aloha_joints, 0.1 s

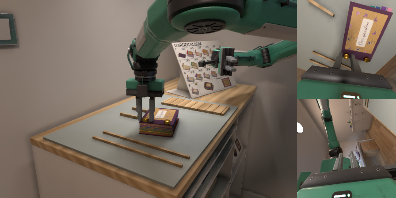R joints 62 35 -78 112 -26 52 6, 375 60 205, -58 81 0, 0 0 -100, 22. L joints 108 65 -123 109 92 -73 156, 528 390 66, -1 0 -100, -91 -42 1, 27. Torso joints 639. Base. Camera 94 936 335, 59 -76 -29, -79 -61 0
[1.893, 1.140, -2.143, 1.902, 1.610, -1.273, 2.722, 0.24, 1.090, 0.602, -1.358, 1.956, -0.455, 0.901, 0.097, 0.20, 0.639, 0.000, 0.000, 0.000]

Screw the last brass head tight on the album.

[1.892, 1.139, -2.142, 1.900, 1.612, -1.272, 2.720, 0.00, 1.090, 0.602, -1.358, 1.955, -0.455, 0.901, 0.097, 0.20, 0.639, 0.000, 0.000, 0.000]
